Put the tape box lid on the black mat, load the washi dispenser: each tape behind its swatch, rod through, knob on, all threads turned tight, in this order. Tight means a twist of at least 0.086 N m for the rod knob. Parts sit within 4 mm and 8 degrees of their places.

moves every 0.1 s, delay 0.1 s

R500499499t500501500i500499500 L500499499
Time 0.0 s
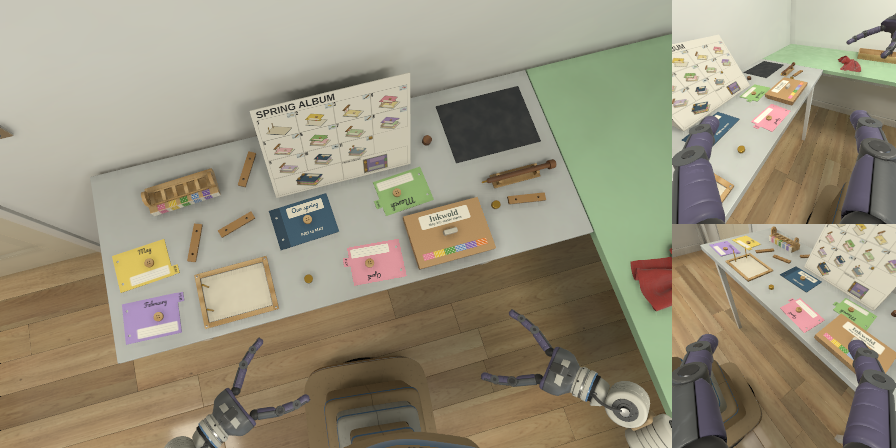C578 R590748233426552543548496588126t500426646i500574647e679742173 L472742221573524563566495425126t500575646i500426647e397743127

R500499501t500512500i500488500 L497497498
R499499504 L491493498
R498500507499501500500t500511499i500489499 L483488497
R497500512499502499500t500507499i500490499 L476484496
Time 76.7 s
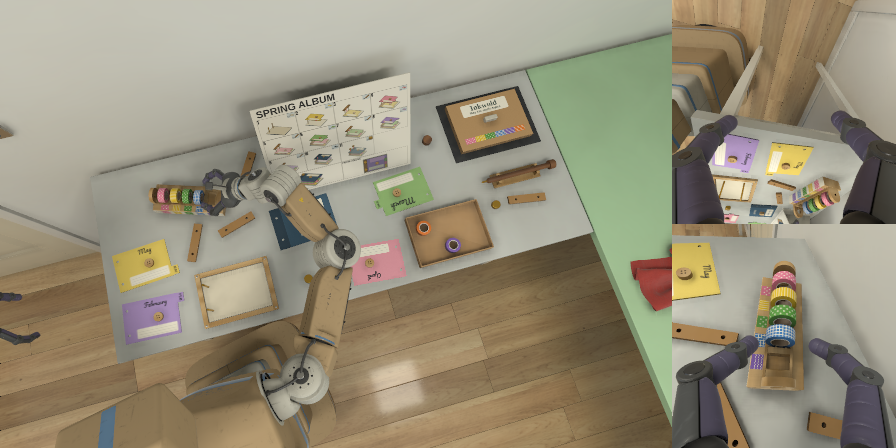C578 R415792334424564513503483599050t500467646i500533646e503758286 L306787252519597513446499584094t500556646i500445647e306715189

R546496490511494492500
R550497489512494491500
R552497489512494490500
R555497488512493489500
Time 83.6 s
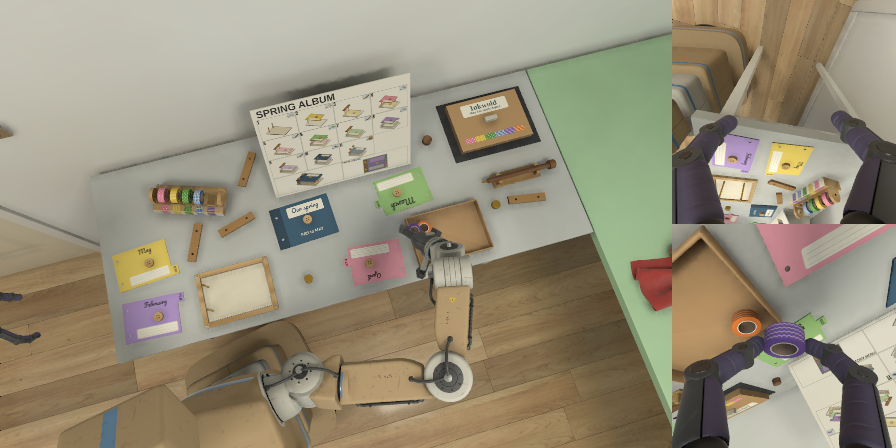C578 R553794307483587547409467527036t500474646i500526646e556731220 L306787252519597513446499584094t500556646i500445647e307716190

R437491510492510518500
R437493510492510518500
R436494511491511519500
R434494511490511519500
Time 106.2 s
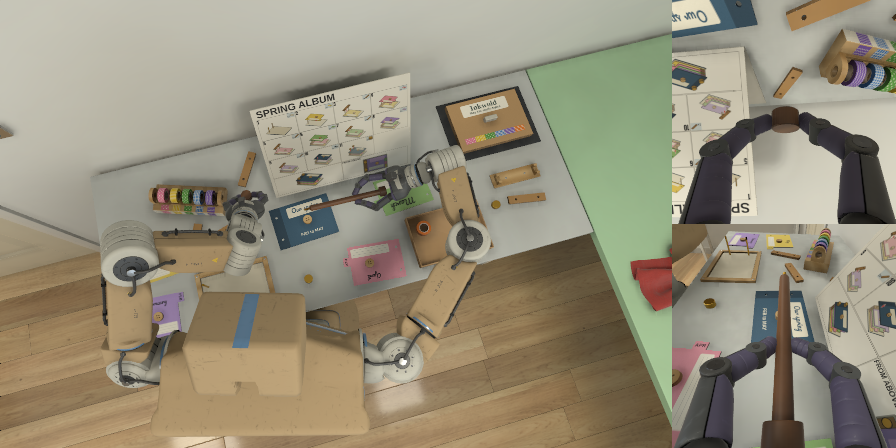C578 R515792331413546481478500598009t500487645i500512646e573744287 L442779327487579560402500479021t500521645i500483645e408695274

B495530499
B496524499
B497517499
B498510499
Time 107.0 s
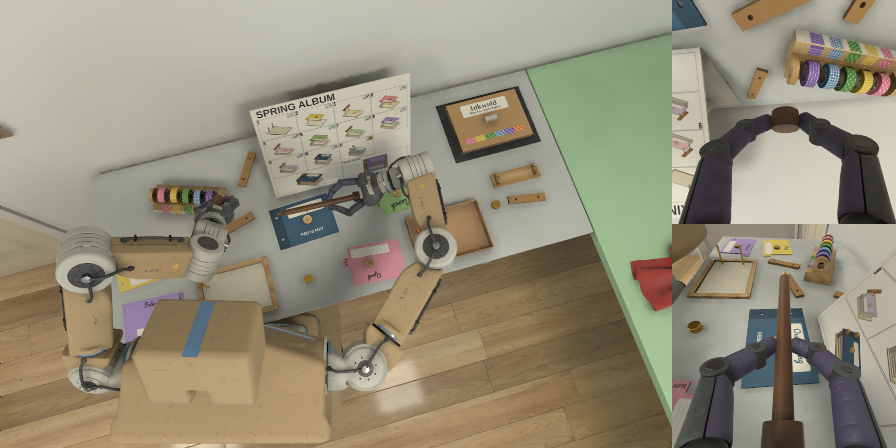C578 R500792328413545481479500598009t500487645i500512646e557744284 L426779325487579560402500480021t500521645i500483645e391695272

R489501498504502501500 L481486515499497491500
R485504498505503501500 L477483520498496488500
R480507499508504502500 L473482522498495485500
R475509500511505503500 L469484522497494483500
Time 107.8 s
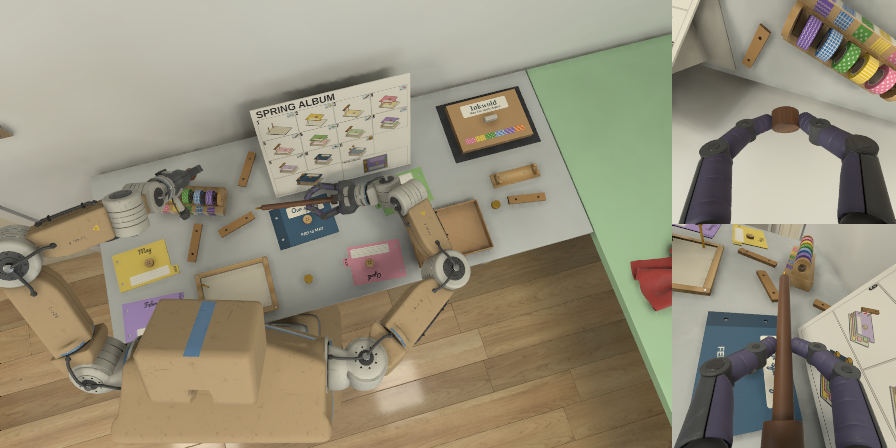C578 R482800330410543505492473596009t500487645i500512646e566765273 L406770341513584553415536463021t500521645i500483645e353700274

R464512501516509503500 L452513511486487470500e448537491
R476508500510506502500 L450516509483486469500
R489503499505503501500 L451518507481487470500
L453520505480488472500
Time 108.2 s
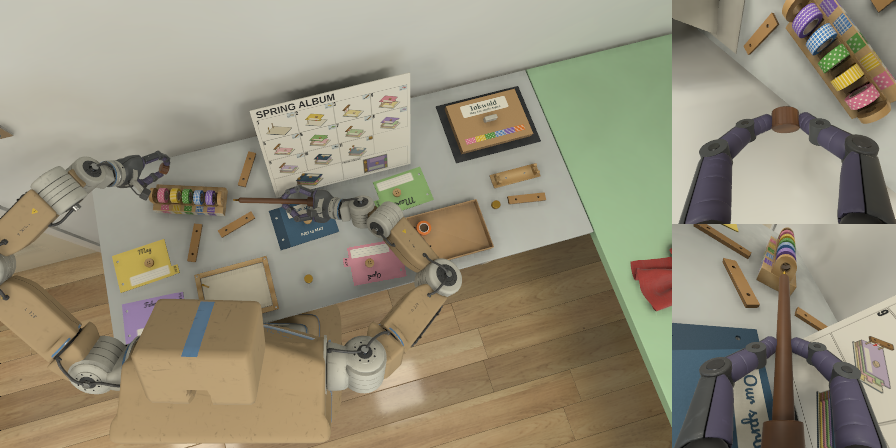C578 R466805332411537525505451587009t500487645i500512646e565776270 L386776347540583538446556437021t500521645i500483645e330716271

L457523502479489475500
R500499499 L464525497480491479500
L470530491481492482500
L474534486482493484500
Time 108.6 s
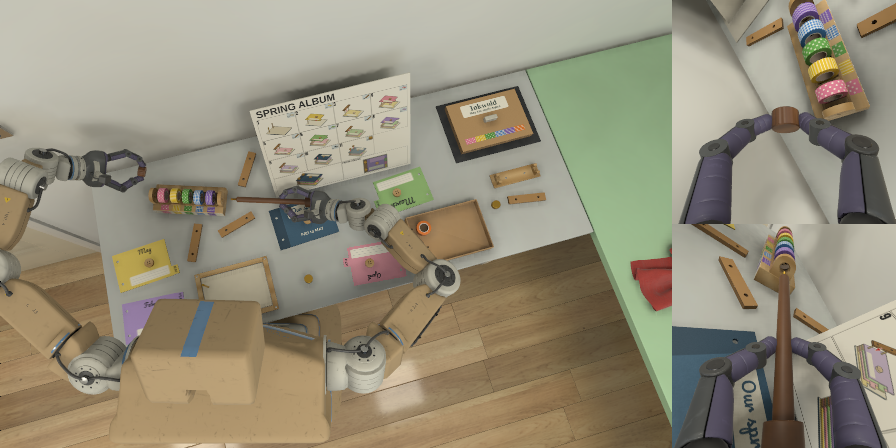C578 R465806332411537527506450586009t500487645i500512646e564777270 L368786348565573522478546414021t500521645i500483645e325729273

L481533483485495488500
L486532482487497491500
L492525485491498494500
L496516489494499496500
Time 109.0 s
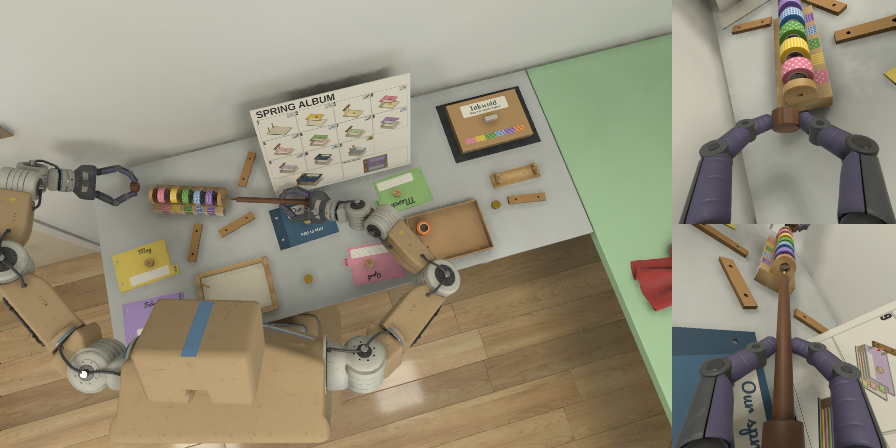C578 R465806332411537527506450586009t500487645i500512646e564777270 L358801341577563511492526404021t500521645i500483645e325740276

L499507493
L501501496499500500500
hold
hold
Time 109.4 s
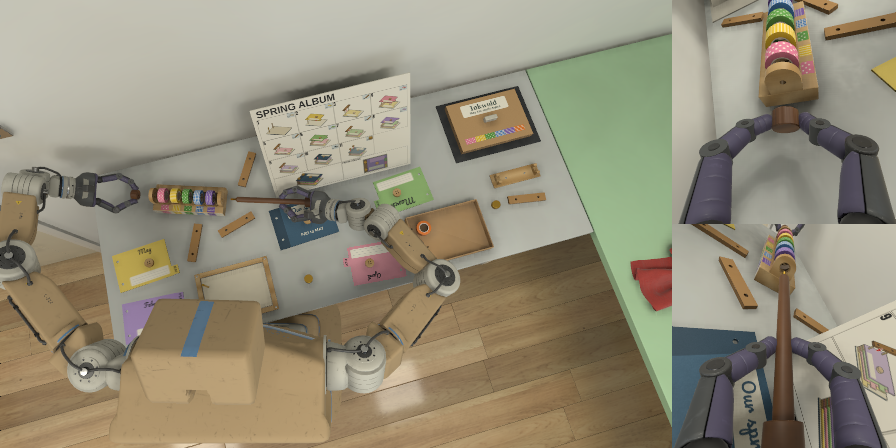C578 R465806332411537527506450586009t500487645i500512646e564777270 L357806339579561508494521402021t500521645i500483645e325744277

hold
hold
R501499499 L502498499
R502500500 L503498499
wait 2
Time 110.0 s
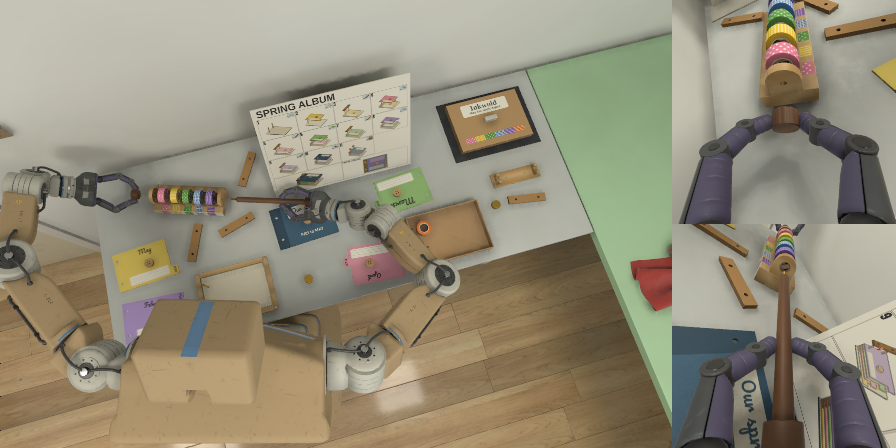C578 R466806332411536527506450586009t500487645i500512646e564777270 L357806339579561508494521402021t500521645i500483645e325743277

hold
R498498498500501499500
R496498498
R493497498500501499500
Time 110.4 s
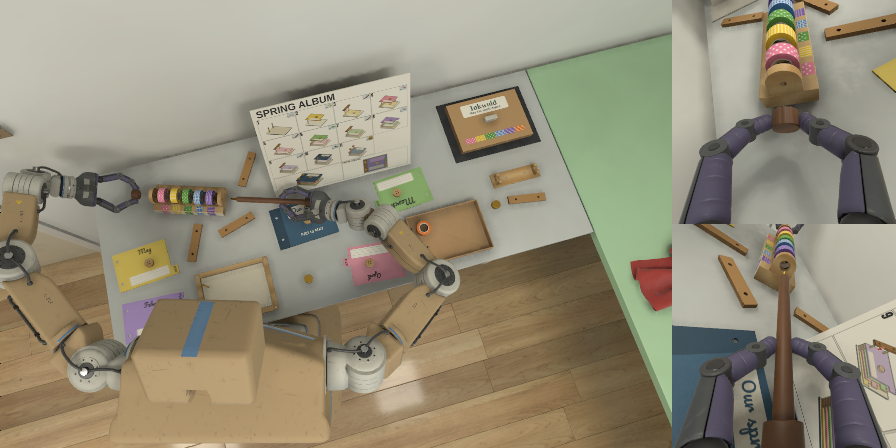C578 R465806332411537527506450586009t500487645i500512646e564777270 L357806339579561508494521402021t500521645i500483645e325744277

R491497498500501498500
R489498498
R487498499500501499500
R486498499
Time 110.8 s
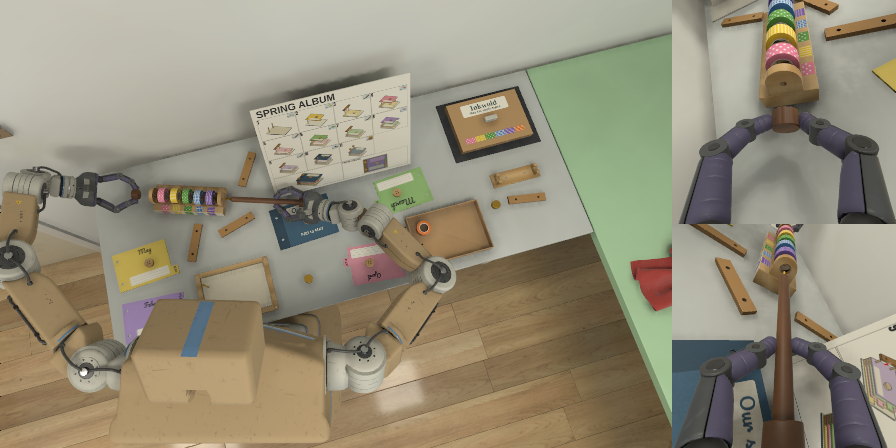C578 R460806332412539528506450587009t500487645i500512646e562777272 L357806339579561508494521402021t500521645i500483645e325744277

R485498499
R484499500
R483499500
R482498499
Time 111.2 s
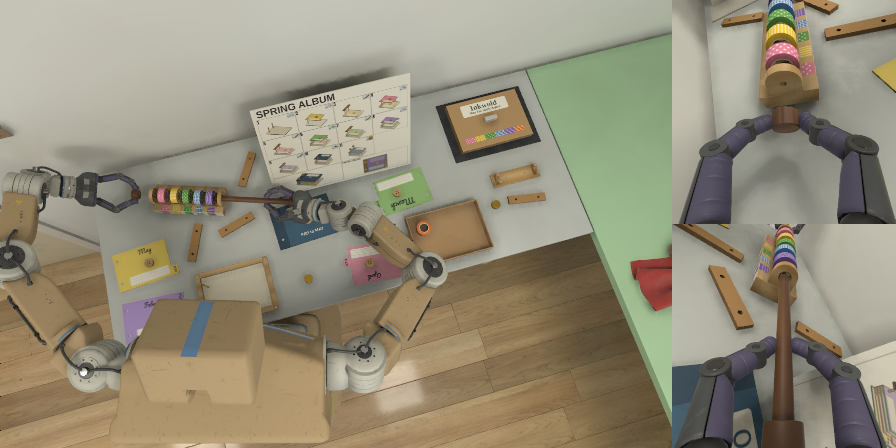C578 R453806333413540529506450587009t500487645i500512646e557779275 L357806339579561508494521402021t500521645i500483645e325743277

R480498499
R484499499e487500509
R488499499
hold
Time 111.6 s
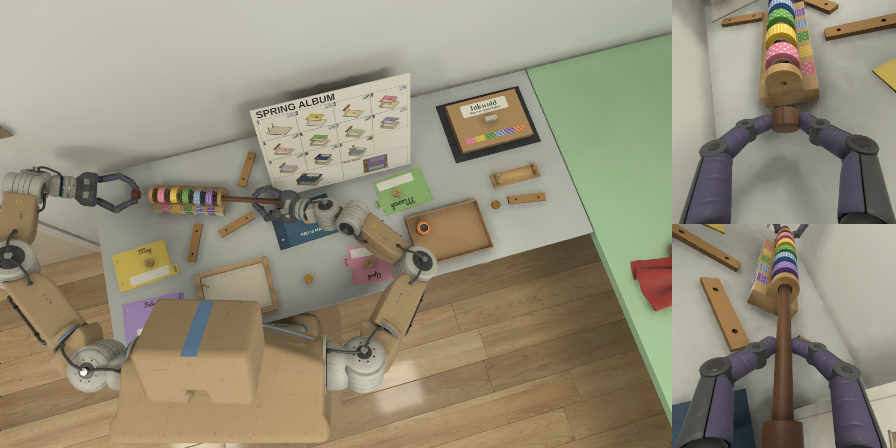C578 R445806333413540529506450587009t500487645i500512646e552780279 L357806339579561508494521402021t500521645i500483645e325744277

R499498499
hold
hold
R497498499
R492498500
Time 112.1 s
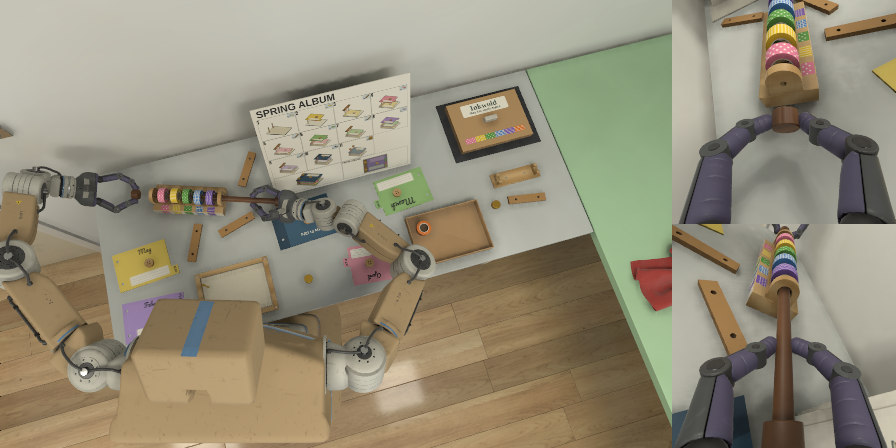C578 R444806333413539529506450587009t500487645i500512646e551780280 L357806339579561508494521402021t500521645i500483645e325744277

R485498500
R480499499
R476499499
R475498500
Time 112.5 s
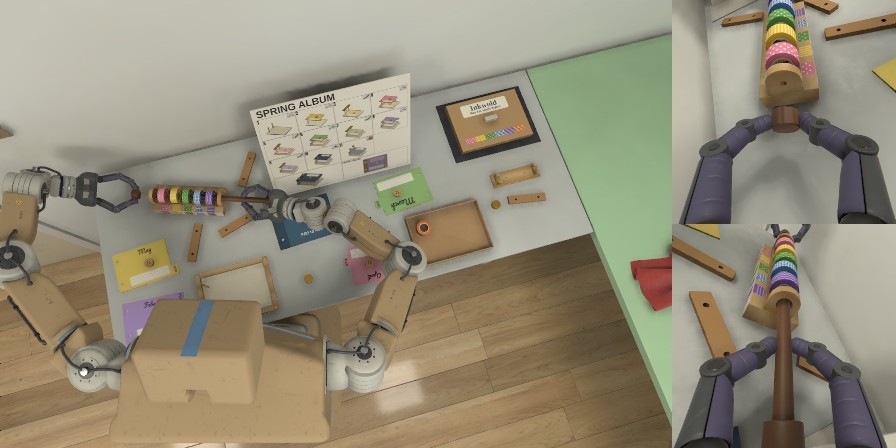C578 R436806334413540529506450587009t500487645i500512646e545780282 L357806339579561508494521402021t500521645i500483645e325744277

R477498500
R479498499
R485498499
R491498499t500520490i500470483
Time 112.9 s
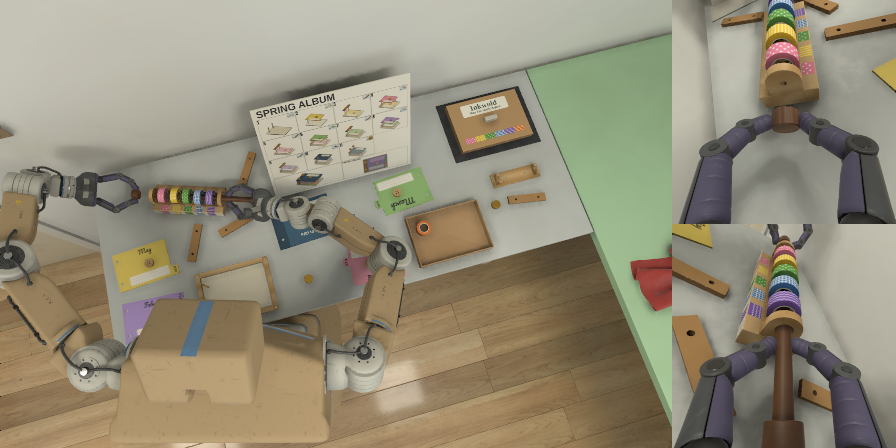C578 R426806334413540529506450587009t500487645i500512646e536781285 L357806339579561508494521402021t500521645i500483645e325744277

R497498499t500507497i500489496
Rt500499500i500501500
Rt500497500i500503500
Rt500496500i500504500
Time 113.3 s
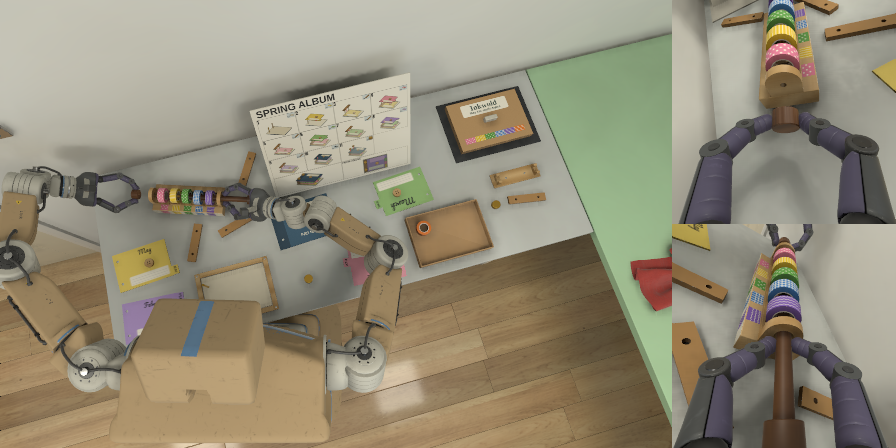C578 R425806334413540529506450587012t500485646i500514647e534781286 L357806339579561508494521402021t500521645i500483645e325744277

hold
Rt500497500i500503500
Ri500502500 Lt500481493i500528486
Ri500501500
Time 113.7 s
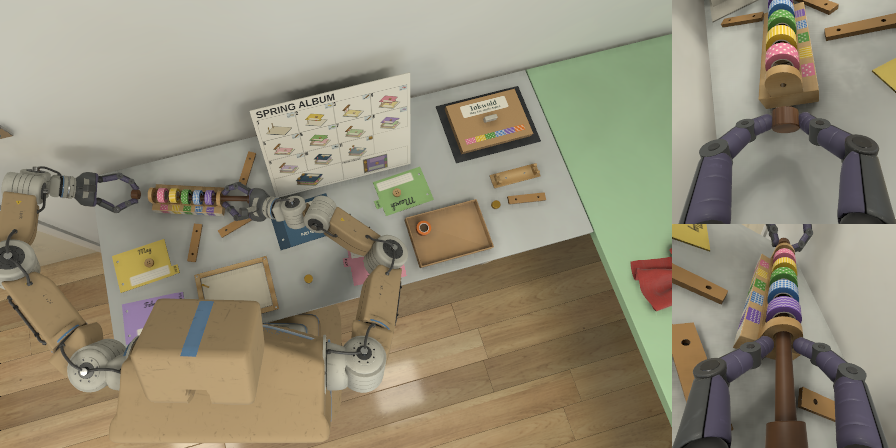C578 R424805334413539529506450587019t500481645i500517647e534782286 L357806339579561508494521402021t500521645i500483645e325744277

R502498498
R504497497
R510492495t500501500i500501500 Lt500482493i500527487
R516487492t500504501i500495500e515492499
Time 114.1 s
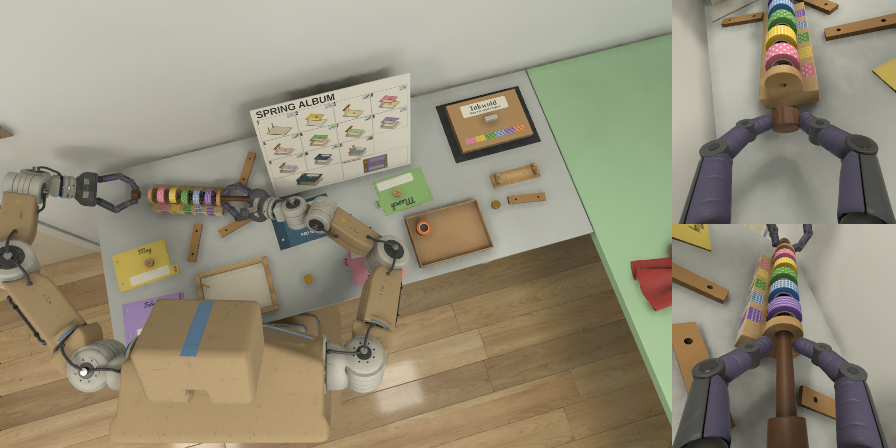C578 R426805334413540529506450587020t500481645i500518647e535782286 L357806339579561508494521402021t500521645i500483645e325744277

R522486491500500499500 Lt500483493i500526488
R526488492500500498500t500504500
R530492494500501497500t500501500i500499500
R534495497500502496500t500507498i500491497
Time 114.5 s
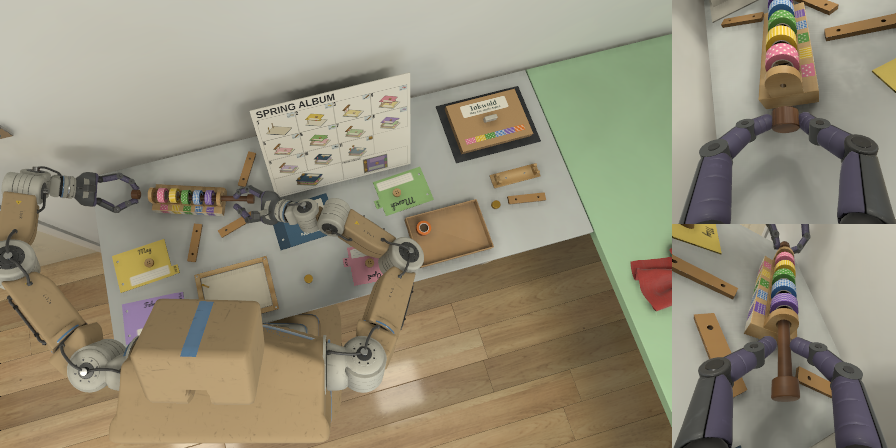C578 R435800331414541530506450586012t500485646i500513647e543778284 L357806339579561508494521402021t500521645i500483645e325743277

R532499500500501496500t500503500i500498500
R526504502500501497500t500506498i500491497
R517509505t500499501i500502501
R508512506t500499501
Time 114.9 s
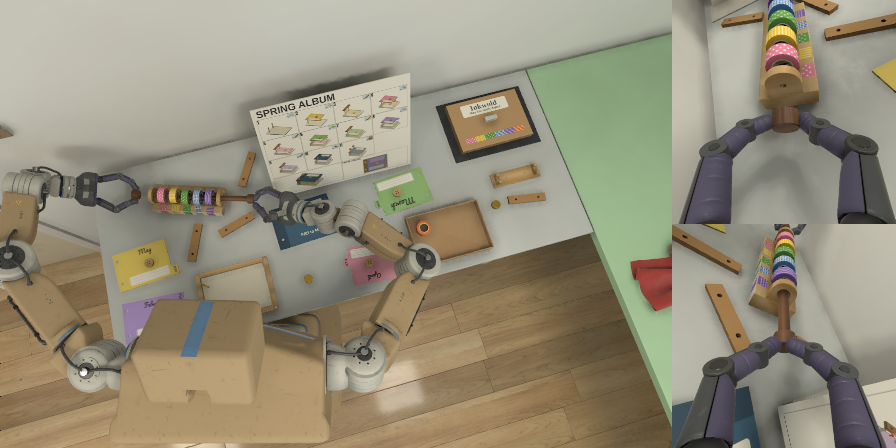C578 R448801331417546532505450586001t500490645i500508645e553776280 L357806339579561508494521402021t500521645i500483645e325744277

R499509505
R492505503
R486503501
R482501500
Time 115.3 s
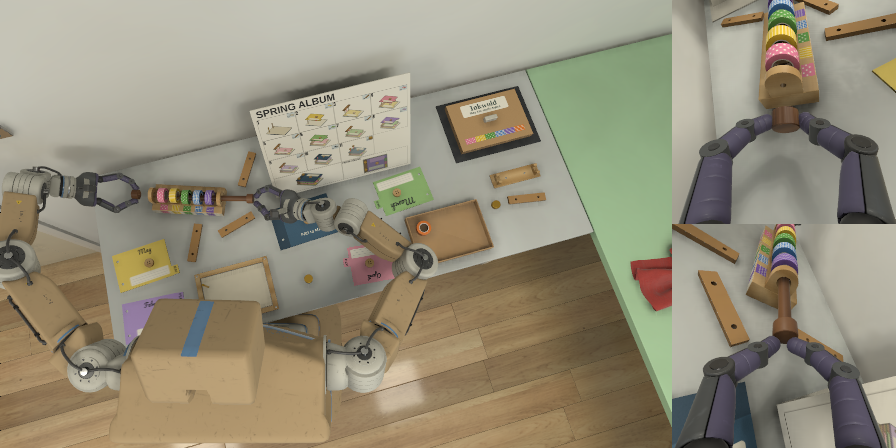C578 R446805333417546531505450586006t500488646i500511646e551777280 L357806339579561508494521402021t500521645i500483645e325744277

R480500500
R480499499e482499509
R480499499e482498509
R480499499
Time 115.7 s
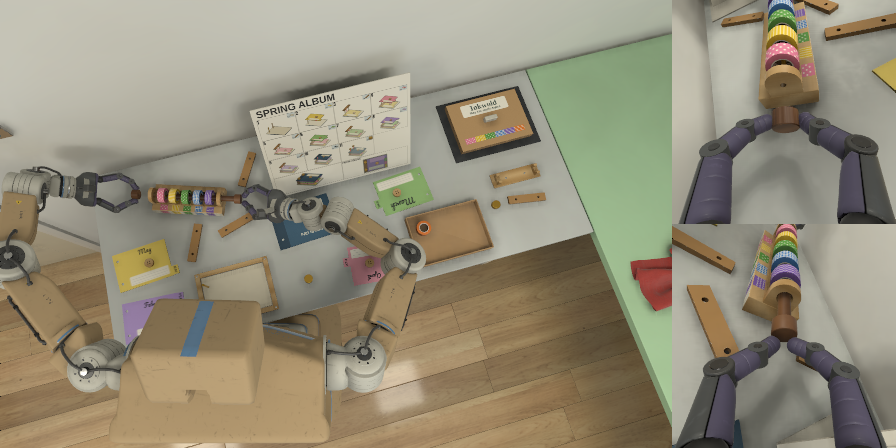C578 R437806334417546531505450586006t500488646i500511646e545778284 L357806339579561508494521402021t500521645i500483645e325744277

R482498500
R486498499
R491499499
R495499499t500494500i500506501
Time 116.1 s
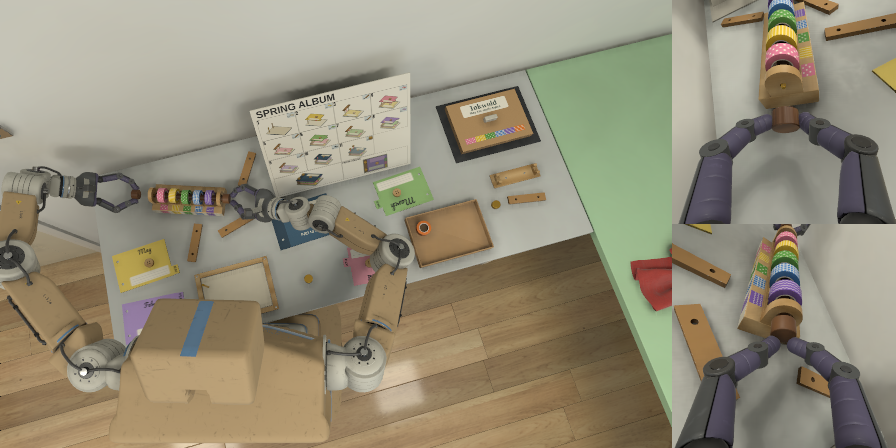C578 R430806334417546531505450586006t500488646i500511646e538778286 L357806339579561508494521402021t500521645i500483645e325744277

Rt500485500i500516501
hold
R501498499503500500500i500515500
R502498499505500500500i500506500
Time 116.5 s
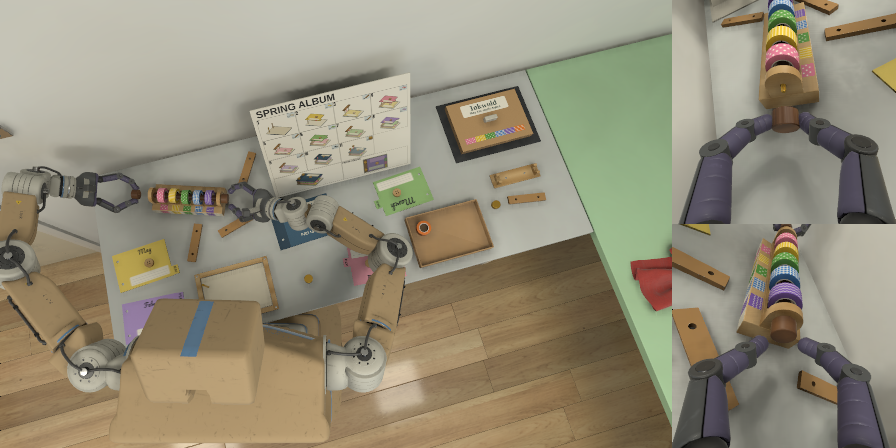C578 R429806334417546532505449586032t500475646i500524647e536779287 L357806339579561508494521402021t500521645i500483645e325743277

R502499498508500500500i500502500
R501499498510500500500i500499500
R501499498510500500500
R501499498510500500500
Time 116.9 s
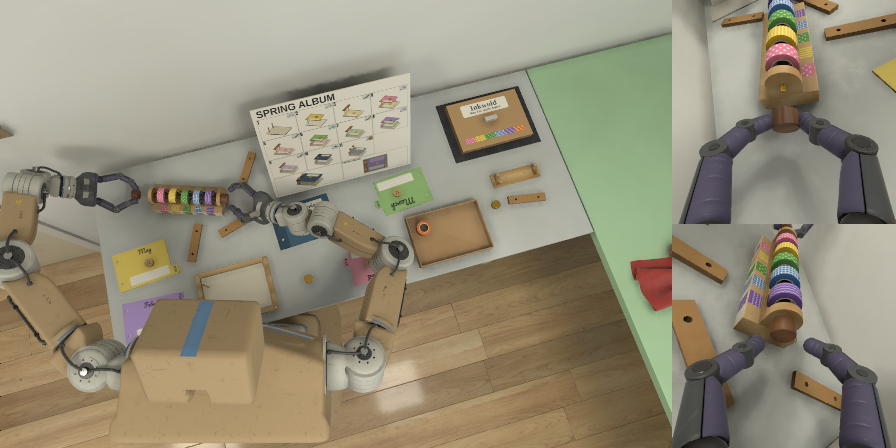C578 R429806334417542537505439579037t500473646i500527647e538781285 L357806339579561508494521402021t500521645i500483645e325744277

R502499499509500500500
R501499499506500500500
hold
R501499499501500500500
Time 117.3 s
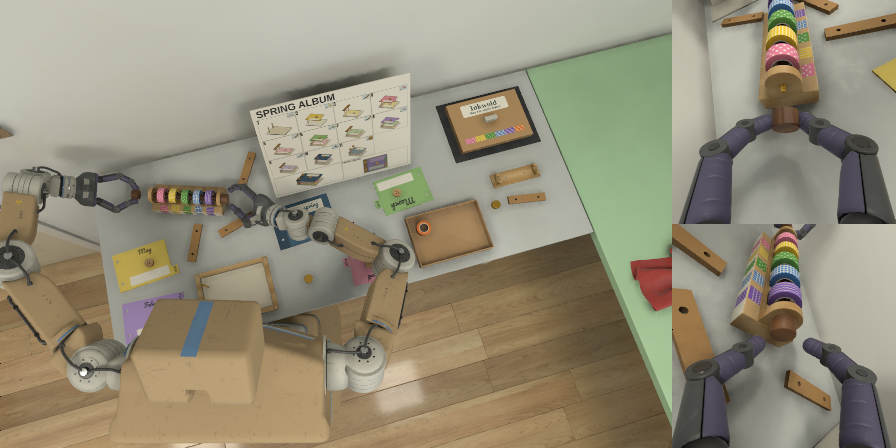C578 R429806334417538541504431572037t500473646i500527647e539783284 L357806339579561508494521402021t500521645i500483645e325744277

hold
hold
R498498498 L503498498
R495498498 L504498499
R493498499 L505498499
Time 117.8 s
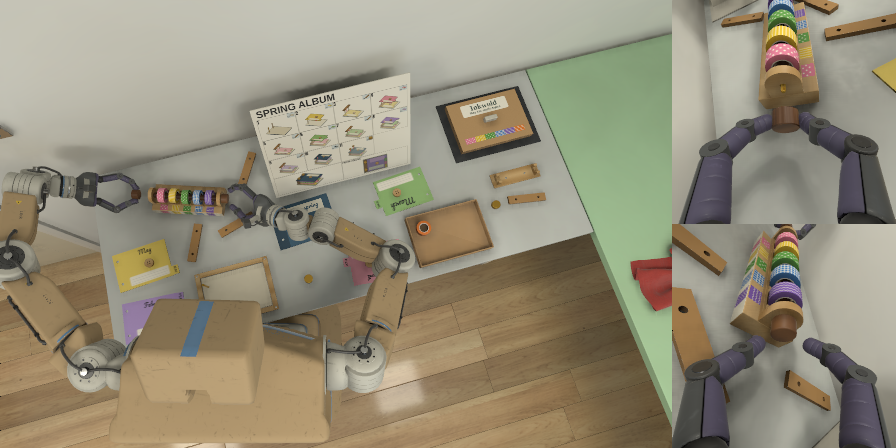C578 R429806334417538542504431572037t500473646i500527647e539783284 L358806339579561508494521402021t500521645i500483645e325744277

R493498499t500506500i500494500 L506498499500501500500
R493498499 L506499499
R494498499501500500500t500506500 L507499499
Rt500504499i500495499 L507498498
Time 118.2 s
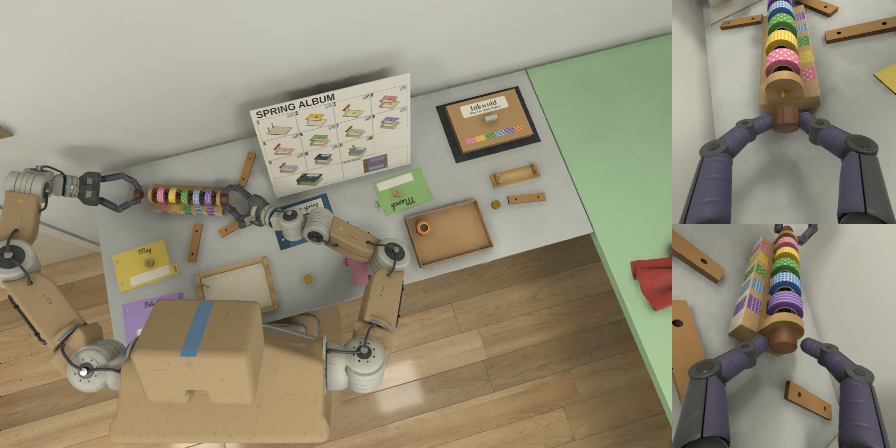C578 R425806334417538541504431572029t500477646i500523647e535784284 L359806339579561507493521402021t500521645i500483645e326744277

Rt500507498i500489497 L506498498
R500498499 L506498498
Rt500503499i500495498 L506498498
L506498498i500525488
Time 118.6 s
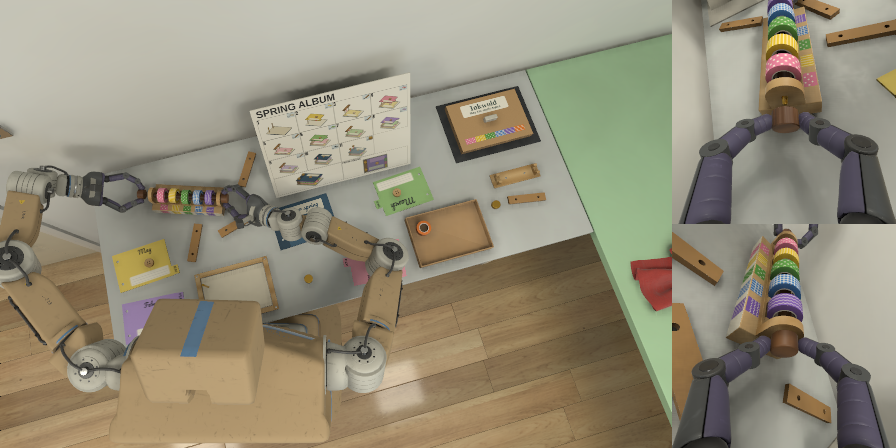C578 R424806334418538542504430571024t500480646i500521647e535784285 L362806339579561507493521402021t500521645i500483645e325744277

L506499498
L507499498
L507498498
Rt500503499i500494498 L505498499
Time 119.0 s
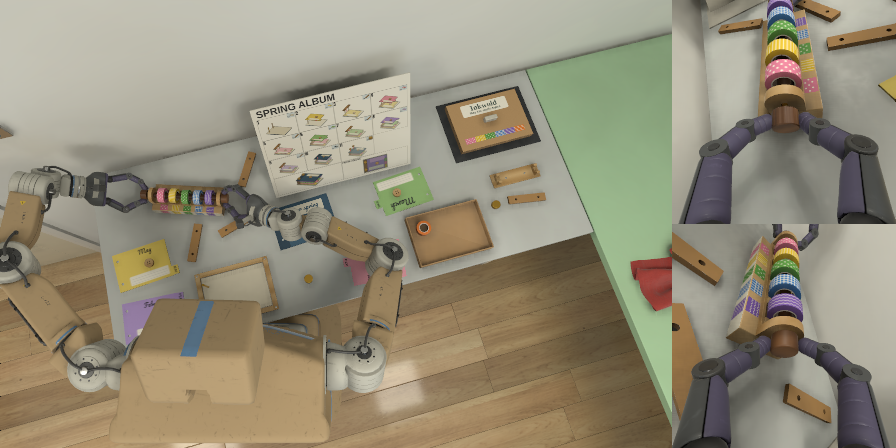C578 R424806334418538542504430571024t500480646i500521646e535784285 L364806339579561507493520402021t500521645i500483645e324744276

Ri500495499 L505498499
hold
Rt500504499i500493499
Rt500505499i500492498
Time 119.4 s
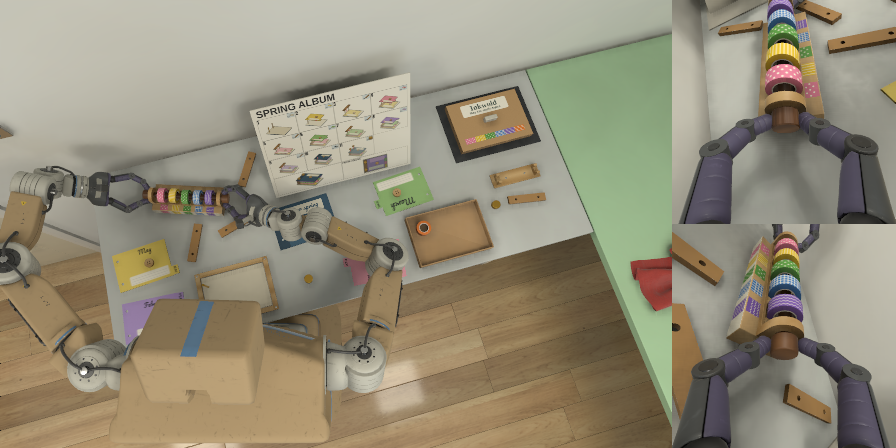C578 R424806334418538542504430571024t500480646i500520646e535784285 L366806339579561507493520402021t500521645i500483645e324744276

Rt500506498i500491497
R500499499499500500500t500507498i500490497
R500498499494500500500
R500498500487500501500t500505499i500492498e495488508
R500497502472500501500
R500497503457500501500
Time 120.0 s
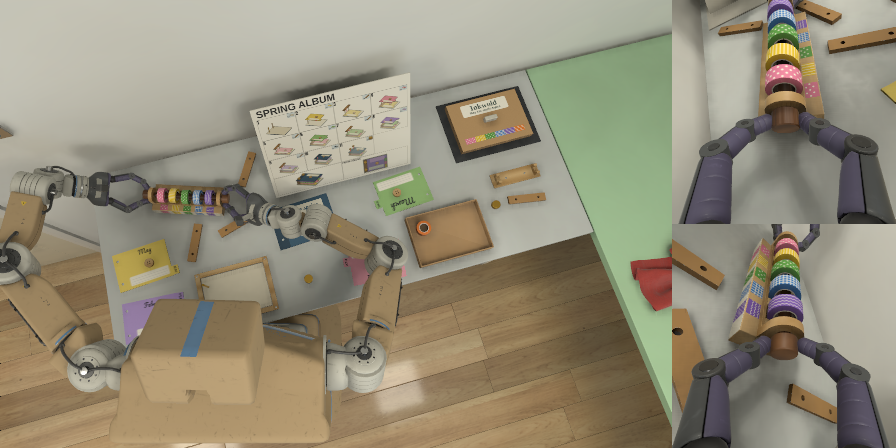C578 R424806334417541538504437578023t500480646i500520646e534781286 L366806339579561507493521402021t500521645i500483645e324744276

R500498503449500501500t500504499i500495499
R501499502450500501500t500503499i500498500
R501497500463500501500
R500497499480500501500t500503499i500498500
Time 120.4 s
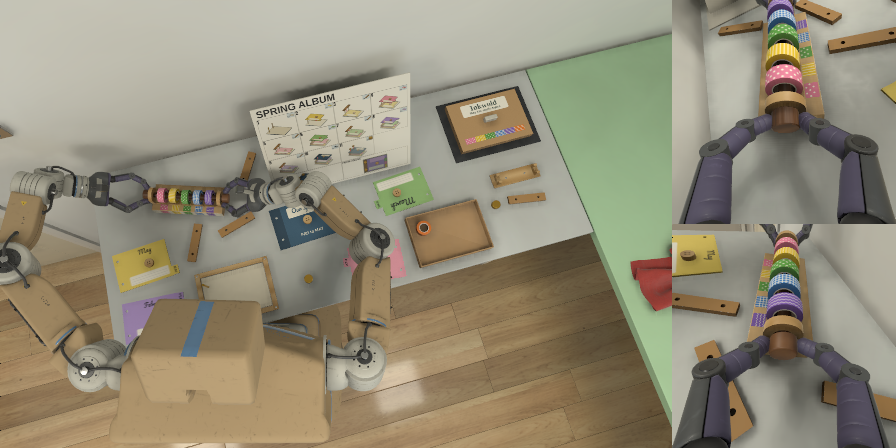C578 R424806335415553504505500600024t500479646i500519646e522770293 L366806339579561507493521402021t500521645i500483645e324744276

R500498498496500500500t500501500i500499500
R500498497510500499500t500499500i500501500
R500499496528500499500t500497500i500503500e525516494
R500499495543500499500t500496500i500503500e534524489
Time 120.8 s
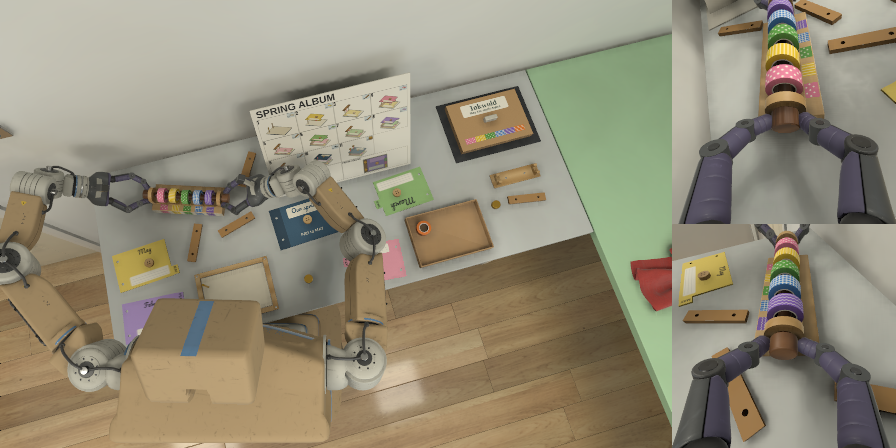C578 R424806335415553499505510599025t500479647i500520646e520768294 L366806339579561507493520402021t500521645i500483645e324744276

R500498494549500499500e531527485
R501500495548500499500t500502499i500501500e526528483
R502500496535500500500t500508498i500492498
R502500498518500500500t500516495i500480493
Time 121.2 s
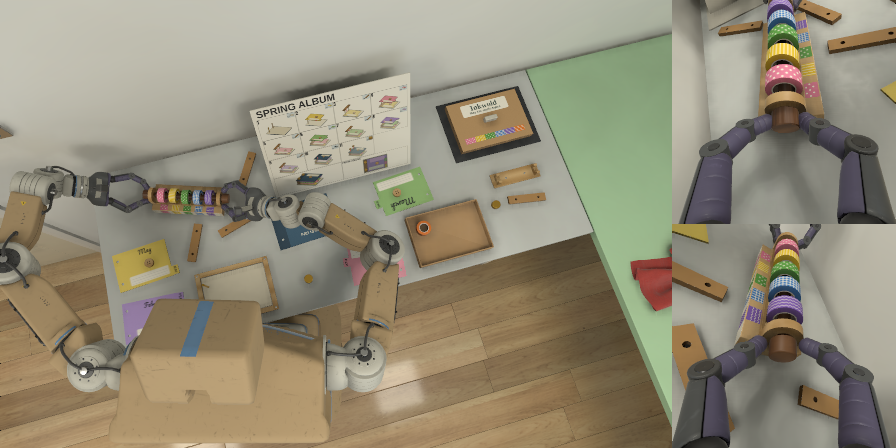C578 R424805334417545534504444583031t500475646i500523646e533779288 L366806339579561507493521402021t500521645i500483645e324744276

R501499500504500501500t500512496i500485495
R500499500490500501500t500506498i500493498
R501498501472500501500t500506498i500492498 L501498498
R501498503457500501500i500490497
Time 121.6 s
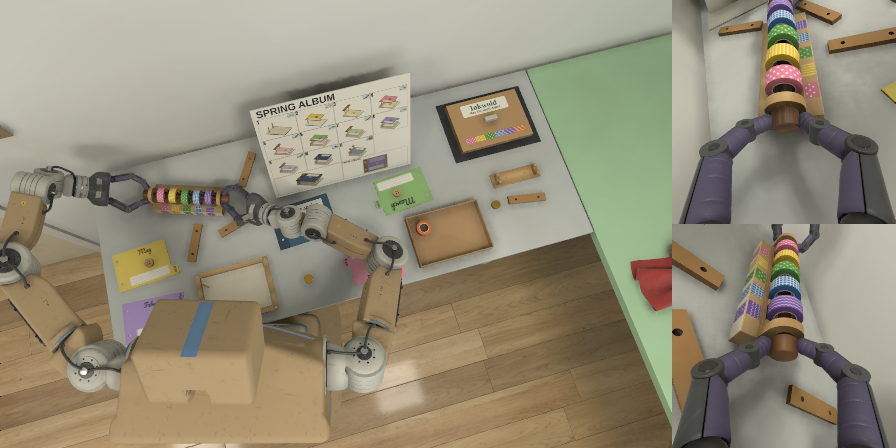C578 R424805334417541538504437578022t500480645i500519645e534781286 L366806339579561507493521402021t500521645i500483645e324744276

R501499504450500501500t500507498i500488497
R501499502451500501500t500508498i500487496
R501498500464500501500t500509497i500486495
R501498498480500500500t500508498i500488497
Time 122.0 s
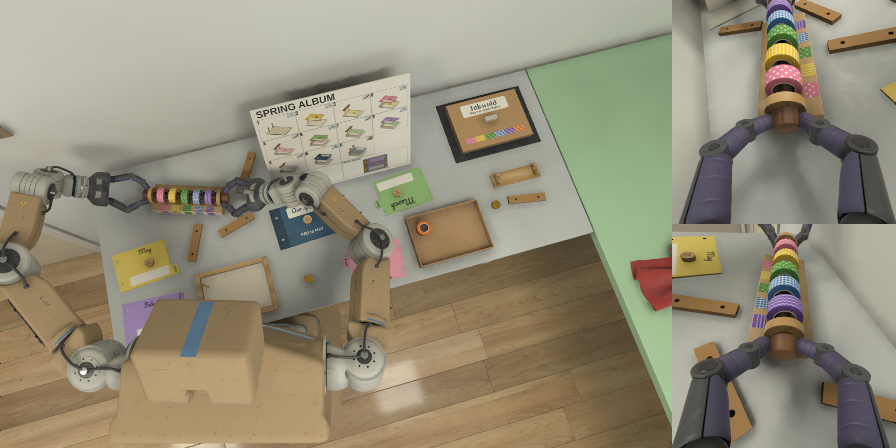C578 R424805335415553505505500600023t500480645i500519646e522771293 L366806339579561507493520402021t500521645i500483645e324744276

R501498497497500499500t500502499i500496499 L502498498
R501499497510500499500t500499500i500501500
R501500497528500499500t500497500i500503500e526516494
R501500495544500499500
